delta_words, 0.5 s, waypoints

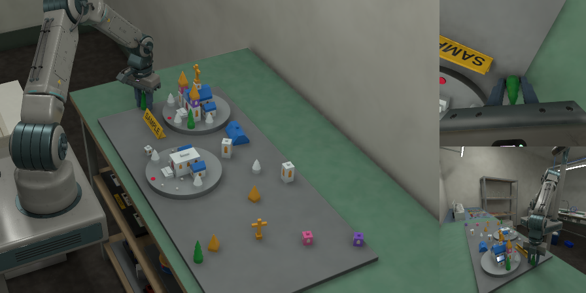R -247 1202 1796, 0 100 0, -83 0 55, 30. Base. Camera 2052, 0 61 79, 100 0 0

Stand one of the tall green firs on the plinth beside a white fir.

R up 14 near 1 tipaway 0 close 30 B500500500
